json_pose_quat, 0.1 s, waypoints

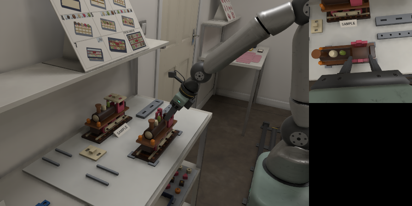R 494 16 128, 47 0 -89, 0 -100 0, 49. Base. Camera 165 837 591, 40 -81 -43, -89 -46 4
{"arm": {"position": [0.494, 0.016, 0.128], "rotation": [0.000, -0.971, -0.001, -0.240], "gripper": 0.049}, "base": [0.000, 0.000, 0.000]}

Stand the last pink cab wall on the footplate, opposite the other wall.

{"arm": {"position": [0.494, 0.016, 0.126], "rotation": [0.000, -0.970, 0.006, -0.241], "gripper": 0.043}, "base": [0.000, -0.001, 0.000]}
